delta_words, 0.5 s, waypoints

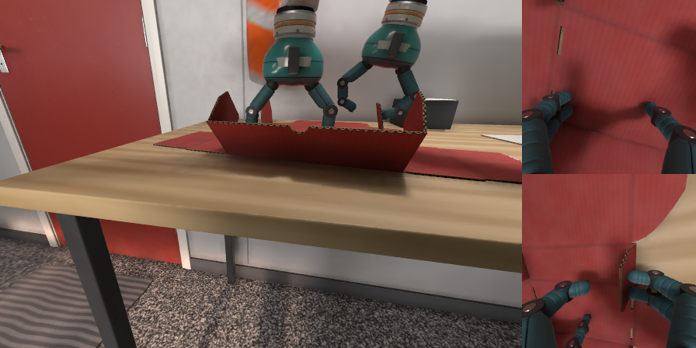R 207 44 451, -16 98 11, 92 19 -34, 46, tips 0 -32 130, 12 31 131, -12 31 130. L 48 78 372, 0 100 1, 99 0 -11, 101, tips 0 58 145, 12 -60 146, -12 -60 146. Base. Camera 96, 0 35 94, 100 0 0

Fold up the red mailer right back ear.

R left 39 down 36 away 17 tipnear 1 tipright 1 close 1t500501500i500500500m500500500 L left 1 down 13 tipnear 1 close 4t500499501i500502501m500503501 B500500500
